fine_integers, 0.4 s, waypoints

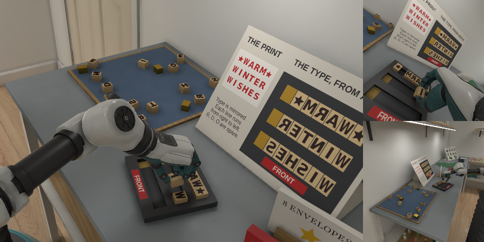R 449 -466 62, 13 -4 -99, 93 -34 14, 22, tips 15 27 124, 24 65 125, 7 65 125, -10 43 56, -22 42 51. Base. Camera 65 -885 635, 54 58 -60, 76 -65 6
44930,-46628,6179,24835,17272,1283,2241,1518,2734,12414,2356,6457,12550,665,6493,12550,-1007,4323,5565,-2187,4160,5079,0,0,0

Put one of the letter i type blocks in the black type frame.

44857,-46791,6109,24891,17169,1294,767,1612,3979,12123,2258,5683,12358,620,5856,12293,-1020,4352,5546,-2147,4159,5077,-28,-38,-12
